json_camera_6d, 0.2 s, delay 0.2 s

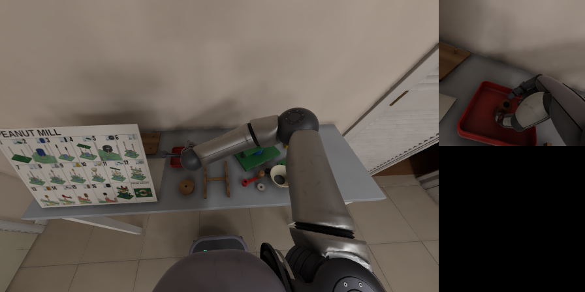R -153 34 636, -46 43 78, 22 -79 57, 19, tips 13 17 105, 13 62 106, 5 37 60, -9 33 54. Base. Head -4 54. Camera 574, 0 -59 -81
{"arm": {"position": [-0.153, 0.034, 0.636], "rotation": [-0.862, -0.429, -0.269, 0.219, -0.794, 0.567], "gripper": 0.019, "thumb": [0.013, 0.017, 0.105], "index": [0.013, 0.062, 0.106], "middle": [0.005, 0.037, 0.060], "ring": [-0.009, 0.033, 0.054]}, "base": [0.000, 0.000, 0.000], "head": [-0.066, 0.942]}

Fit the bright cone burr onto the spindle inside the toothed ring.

{"arm": {"position": [-0.145, 0.022, 0.626], "rotation": [-0.862, -0.429, -0.269, 0.219, -0.794, 0.567], "gripper": 0.020, "thumb": [0.013, 0.017, 0.105], "index": [0.013, 0.062, 0.106], "middle": [0.005, 0.037, 0.062], "ring": [-0.009, 0.033, 0.055]}, "base": [0.000, 0.000, 0.000], "head": [-0.066, 0.942]}
